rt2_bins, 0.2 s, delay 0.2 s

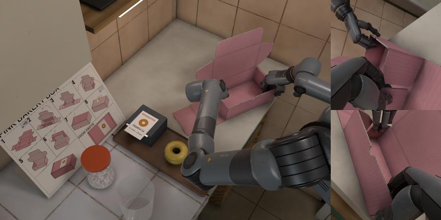R 496 -225 947, 7 -20 -98, 87 49 -4, 22, tips 17 28 123, 25 67 125, 6 66 124, -13 40 67. L 590 -2 947, 49 -20 -85, 25 96 -8, 0, tips 16 -41 122, 24 -55 124, 6 -53 124, -14 -43 57. Base. Camera -93 639 1995, 54 -32 -78, -51 -86 1

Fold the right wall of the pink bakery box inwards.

0 132 129 138 127 122 128 198 128 128 128 128 129 128 128 129 128 128 127 127 128 128 128 128 128 128 255 127 134 130 128 123 129 128 124 130 128 128 128 128 128 128
